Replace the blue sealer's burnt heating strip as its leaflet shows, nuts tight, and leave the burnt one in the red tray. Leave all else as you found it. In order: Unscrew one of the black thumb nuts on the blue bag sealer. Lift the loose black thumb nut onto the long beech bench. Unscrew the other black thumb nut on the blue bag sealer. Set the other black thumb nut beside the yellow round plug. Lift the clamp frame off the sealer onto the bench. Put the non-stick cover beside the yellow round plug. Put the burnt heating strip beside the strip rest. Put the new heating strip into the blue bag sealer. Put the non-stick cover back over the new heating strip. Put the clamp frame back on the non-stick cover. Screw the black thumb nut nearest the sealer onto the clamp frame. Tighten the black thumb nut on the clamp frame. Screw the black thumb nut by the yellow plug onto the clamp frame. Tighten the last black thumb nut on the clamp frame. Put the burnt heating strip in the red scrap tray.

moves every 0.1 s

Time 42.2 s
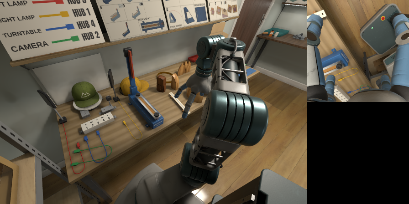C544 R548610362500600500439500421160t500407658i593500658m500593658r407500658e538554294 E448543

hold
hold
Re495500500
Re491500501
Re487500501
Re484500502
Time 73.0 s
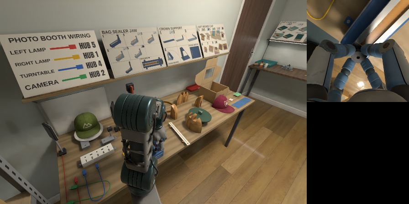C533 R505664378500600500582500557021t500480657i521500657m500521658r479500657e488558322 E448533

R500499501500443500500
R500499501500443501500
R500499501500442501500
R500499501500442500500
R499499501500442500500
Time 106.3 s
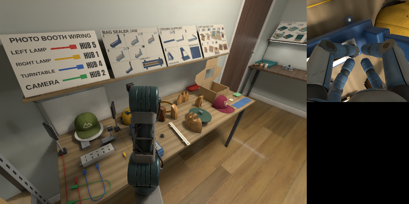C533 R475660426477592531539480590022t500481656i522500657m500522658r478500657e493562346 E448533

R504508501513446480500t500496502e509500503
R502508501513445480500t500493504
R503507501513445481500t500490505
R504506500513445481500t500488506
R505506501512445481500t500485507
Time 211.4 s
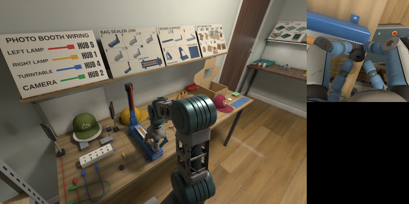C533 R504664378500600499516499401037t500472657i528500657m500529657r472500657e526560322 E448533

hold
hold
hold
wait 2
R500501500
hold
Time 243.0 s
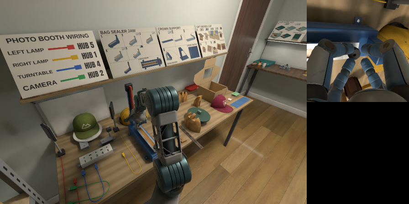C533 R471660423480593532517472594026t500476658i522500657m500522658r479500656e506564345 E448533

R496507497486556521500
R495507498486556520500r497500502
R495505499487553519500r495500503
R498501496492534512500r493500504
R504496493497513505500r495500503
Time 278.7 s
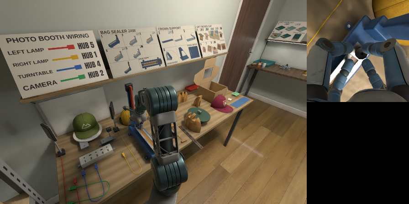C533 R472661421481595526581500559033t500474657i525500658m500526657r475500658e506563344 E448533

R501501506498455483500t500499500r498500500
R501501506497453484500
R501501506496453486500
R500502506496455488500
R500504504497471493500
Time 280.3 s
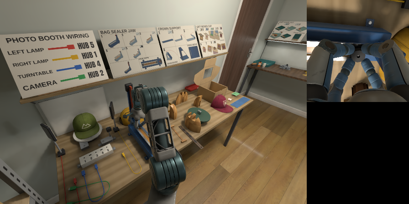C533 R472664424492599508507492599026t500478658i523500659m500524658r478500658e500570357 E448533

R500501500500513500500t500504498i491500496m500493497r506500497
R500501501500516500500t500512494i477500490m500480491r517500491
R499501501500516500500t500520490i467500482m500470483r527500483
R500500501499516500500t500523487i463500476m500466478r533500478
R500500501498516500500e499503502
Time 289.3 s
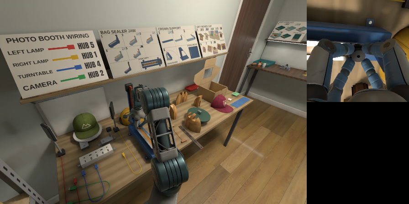C533 R472664424492599508507492599026t500478657i524500658m500523658r478500657e501571357 E448533

Rt500501500i500500499m500500499r505500500
R500500500500501500500t500504498i492500497m500494497r506500497
R499501500500507500500t500512494i477500490m500480490r518500490
R499501500500512500500t500520488i467500481m500469482r529500481
R500500500500515500500t500517491i472500485m500473485r525500485
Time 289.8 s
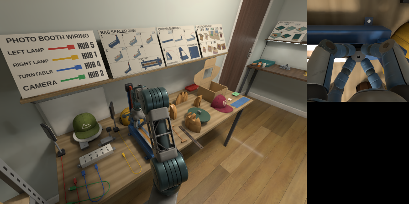C533 R472665424494599510518491598022t500481656i522500657m500522657r481500657e500570356 E448533

R500500500499516500500t500518490i470500483m500471483r528500483
R500499501499517501500t500520489i467500479m500467479r530500480
R500499501498517501500t500520488i466500478m500466478r532500479
R500499501497512501500
hold
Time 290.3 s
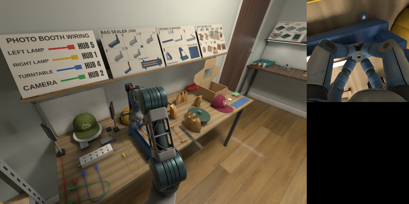C533 R472665424496599514539489592022t500481656i522500657m500522657r482500656e499569354 E448533

Rt500520489r531500480
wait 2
Rt500510495i481500491m500481491r517500491
Rt500500499i499500500m500501500r499500500
Rt500498500i502500500m500502500r498500500
R500500502497500500500t500496500i504500500m500504500r496500500
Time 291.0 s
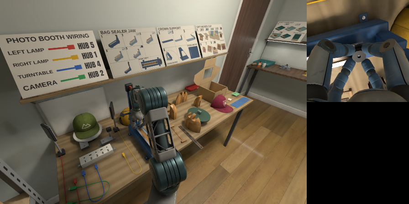C533 R472665424496599513539490591027t500479656i524500658m500525658r479500657e499569355 E448533

R500500502497495500500t500496500i504500499m500503499
R501500502497489500500r497500500
R500500502497486500500m500501500r496500500
R499500502498484500500
R498500501498484499500r496500500
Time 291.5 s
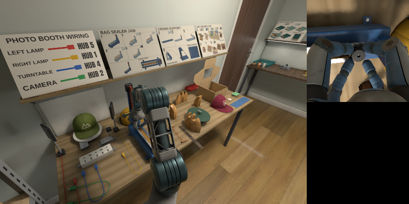C533 R472665424492599511518491598032t500475656i528500657m500527657r475500656e500570356 E448533

R499500501498485499500
R500500500499490499500t500499501
hold
R500500500
Rt500499500r500500501
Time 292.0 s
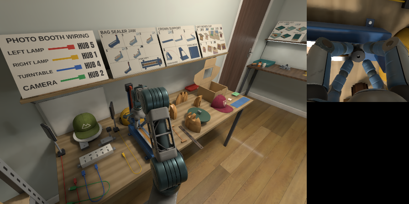C533 R472665424492599509507492599033t500474657i528500657m500527657r473500656e500570356 E448533

Rm500501500
Rt500503501i496500500m500496500r503500501
R500500500t500503501r504500501
Rt500504500m500495500r504500500
Rt500505500i496500500m500495500r505500500
R500500500500503500500t500505500i496500500m500495500r505500500
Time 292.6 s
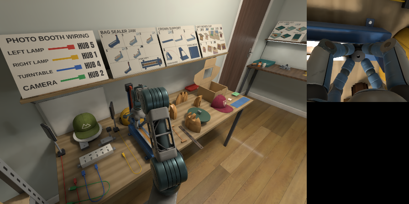C533 R472664424492599509507492599025t500478658i524500657m500522658r478500658e500570357 E448533

R500500500500510500500t500499500i501500500m500501500r505500500
R500501500500515500500t500505497i493500496m500492496r507500496
R500501500499516500500t500514492i479500489m500478488r520500488
R500501501499516500500t500522488i467500481m500467480r530500480
R500500501499517501500t500521488i467500480m500464477r532500479
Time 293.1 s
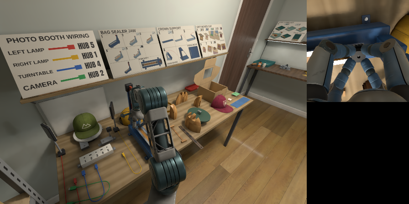C533 R472665424495599512531490594022t500481656i522500656m500522657r481500656e499569355 E448533

R501500501498514501500
R501500502497508501500
hold
hold
Rt500515492i475500486m500472484r524500486
R501500502496503501500t500505498i491500496m500490496r509500496
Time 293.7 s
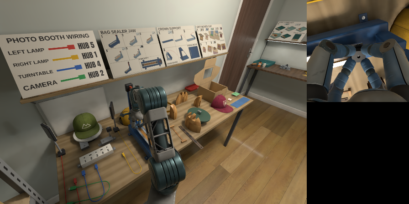C533 R472665424496599514538489592022t500481656i522500656m500522657r481500656e498569354 E448533

Rt500499500i501500500m500501500r499500500
R501500502496501500500t500497500i503500500m500503500r497500500
R501500502496495500500t500496500i504500500m500504500r496500500e504506506
R501500502497489501500
R500500502497486500500
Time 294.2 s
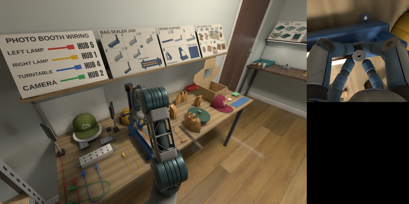C533 R472664424494599512529490595031t500476656i527500657m500526658r476500657e500569355 E448533

R499500502497485500500
R498500501498484500500r499500500
R499500500498485499500t500498500i499500500m500501499r497500500
R498500500499490499500t500497500i500500501
Rt500497501m500501500
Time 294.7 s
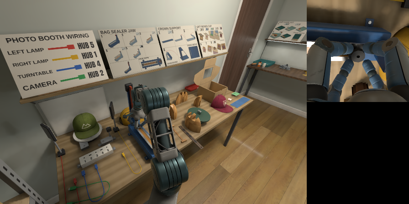C533 R472664424492599509507491599034t500474656i527500657m500527657r474500657e501570356 E448533

R500500500499499500500t500498501i501500500r498500500
Ri501500500
R501501500r499500501
Rt500504500i495500500m500495500r504500501
R501500500500501500500i495500500
Rt500504500m500494500r504500500
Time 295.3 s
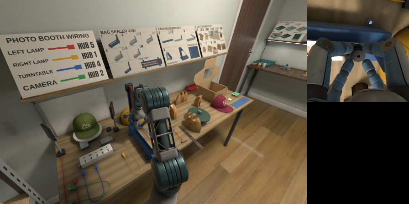C533 R472664424492599508507492599030t500475657i525500657m500525658r475500658e501571357 E448533

R500501500500500500500t500504500i499500500m500494500r505500500
R500501500500503500500t500504500i501500500m500494500r505500500
R500500500500509500500t500499500m500499499r505500500
R500500500499514500500t500501499i498500499m500497498r501500499
R499501500499516500500t500510496i484500494m500483492r514500493
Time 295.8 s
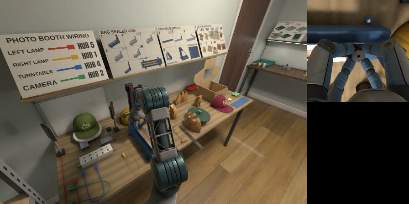C533 R472664424493599510518492598026t500477657i525500658m500523658r479500658e500570356 E448533

R500501500499517500500t500518491i472500485m500471484r526500484
R501501501499517500500t500522488i466500479m500463476r535500477
R501500501498514501500t500520488m500462475
Rt500519489
Rm500463476
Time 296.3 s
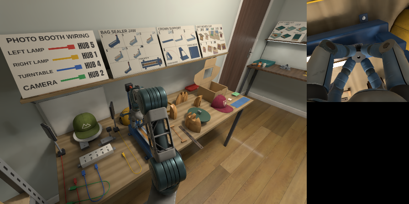C533 R472664424496599514538489592021t500482655i521500657m500522658r480500657e498569354 E448533

R502500502496503501500
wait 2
Rt500514493i475501486m500471484r526501485
Rt500505498i491500496m500489496r509500496
Rt500499500i501500500m500501500r499500500
R502499502t500497500i503500500m500503500r497500500
R502497502t500495500i505500500m500505500r495500500
R502493502t500491501i507500500m500506499r492500500
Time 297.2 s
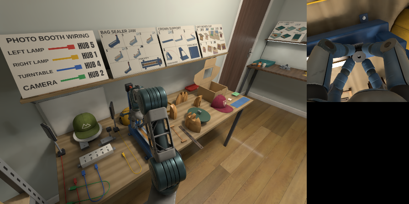C533 R472664423496599513539490592028t500479656i525500657m500526659r477500657e498569354 E448533

R502488502t500493501
R501486501i502500500m500502499r496500500
R500486499
R499487499
R499492500
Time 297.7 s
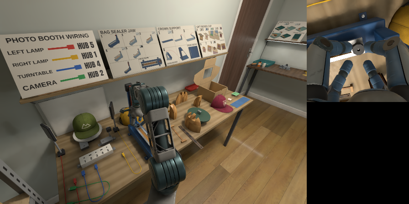C533 R473658423495599511540492591039t500472657i529500657m500530658r471500657e499567353 E448533

Rt500499501
R500500500
hold
hold
R515502496500492499500t500492500i509500500m500508500r491500500
R531505492500484498500
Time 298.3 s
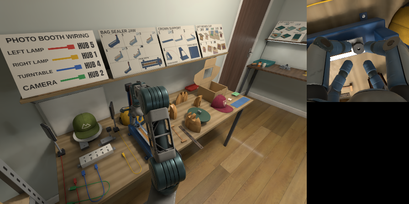C533 R475657422496599511536492593043t500469658i530500657m500531658r470500657e501567352 E448533

R545507488499479497500
R549508488499476497500e530498492
R552509488498474497500
R555509488498475497500
R555509489499475497500
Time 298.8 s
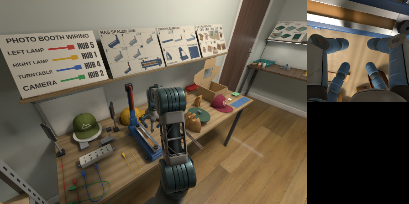C533 R500662416497600507493493600056t500463658i538500657m500537658r462500657e515566348 E448533

R554509489499475498500
R555508489499475498500
R555509489499476498500
R554509490499476498500
R554509490498476498500
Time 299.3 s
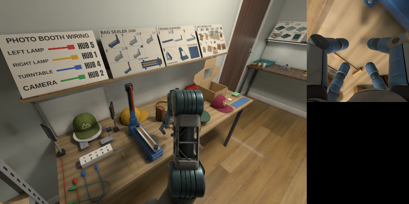C533 R530667411497600504450495587056t500463658i538500657m500538658r462500657e530567345 E448533

R554509490498475498500
R554509489499475498500
R555509489499476498500e528509495
R554509489499476498500
R551509489499477498500
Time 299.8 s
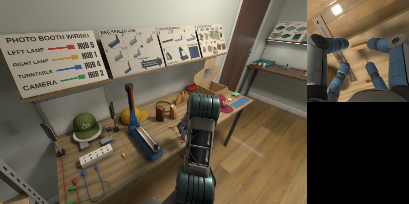C533 R558671405499600501417499556056t500463658i538500657m500538658r462500657e544571344 E448533

R546508490499479499500
R540507492499482499500
R534505493500485499500
R519503496500491499500
R507501498
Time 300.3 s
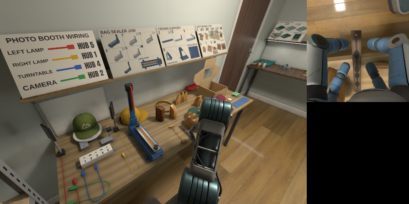C533 R578675401500600499404500529056t500463658i538500657m500538658r462500657e553575343 E448533

hold
hold
hold
R500512501
R500523501
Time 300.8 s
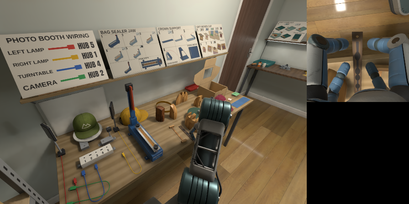C533 R578678401500600499404500529056t500463658i538500657m500538658r462500657e554575344 E448533

R500526500
R500522500501500500500
R500518500
R500515500
R500508500
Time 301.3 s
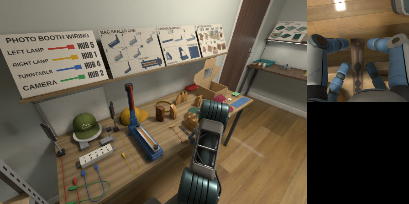C533 R578688401500600499404500529056t500463658i538500657m500538658r462500657e555580348 E448533

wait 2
R500500500
hold
Rt500506500i496500500m500494500r505500500
hold
Rt500506500i496500500
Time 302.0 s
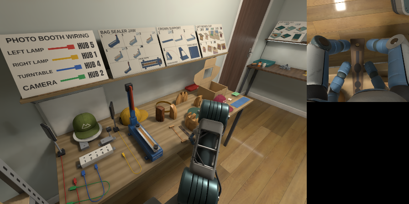C533 R578689401500600500404500529046t500468658i535500657m500533658r466500657e555580348 E448533

Rt500506500i496500500m500494500r505500500
Rt500506500i496500500m500494500r505500500
Rt500506499i496500500m500498499
Rt500502499i500500501m500498499r501500500
Rt500504498i495500498m500493497r505500498
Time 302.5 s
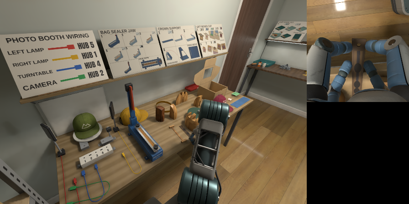C533 R578689401500600500404500529039t500472658i533500658m500530658r470500658e555580348 E448533

Rt500507497i490500496m500488496r509500496
Rt500509497i487500495m500485495r512500495
R500496500
R500489500t500508497i489500496m500487495
R499481499500501500500
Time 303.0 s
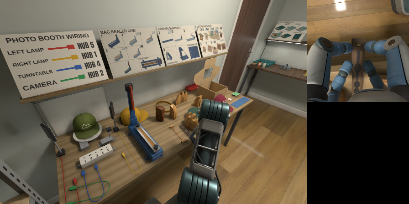C533 R578686401500600500404500529035t500474657i530500657m500528657r471500657e555579348 E448533

R497476498500503500500
R492472495500506500500
R484468490500508500500
R476464484500510500500e485478473
R470463480499511500500
